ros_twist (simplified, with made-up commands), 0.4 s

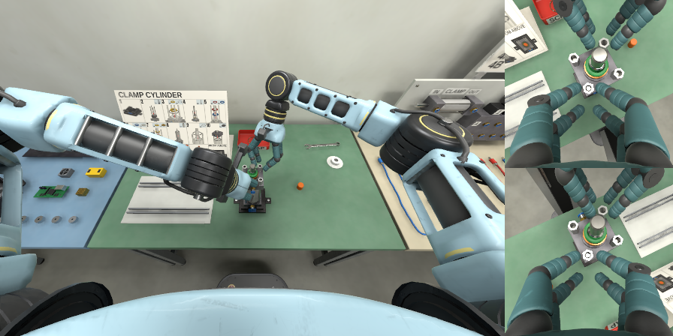R 455 -30 190, -41 20 -89, 43 90 1, 21, tips 18 -19 131, 19 18 131, -19 17 130, -19 -17 131. L 372 31 189, 40 -19 -90, -43 -90 0, 18, tips 19 16 131, 19 -18 131, -19 -14 130, -19 14 130. Base. Head 0 54. Camera 128 1 620, 58 0 -81, 0 -100 0

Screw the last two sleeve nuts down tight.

right_twist: {linear: {x: -0.001, y: 0.002, z: 0.000}, angular: {x: -0.01, y: 0.00, z: 0.11}}
right_gripper: {position: 0.007}
right_thumb: {thumb_x: 0.000, thumb_y: 0.007, thumb_z: -0.004}
right_index: {index_x: 0.000, index_y: -0.011, index_z: -0.005}
right_middle: {middle_x: 0.000, middle_y: -0.007, middle_z: -0.003}
right_ring: {ring_x: 0.000, ring_y: 0.010, ring_z: -0.006}
left_twist: {linear: {x: -0.001, y: -0.002, z: 0.002}, angular: {x: 0.00, y: -0.01, z: 0.10}}
left_gripper: {position: 0.007}
left_thumb: {thumb_x: 0.000, thumb_y: -0.002, thumb_z: 0.000}
left_index: {index_x: 0.000, index_y: 0.005, index_z: -0.002}
left_middle: {middle_x: 0.000, middle_y: 0.007, middle_z: -0.002}
left_ring: {ring_x: 0.000, ring_y: -0.005, ring_z: -0.002}
cmd_vel: {linear: {x: 0.000, y: 0.000}, angular: {z: 0.000}}
head: {pan: 0.00, tilt: 0.00}
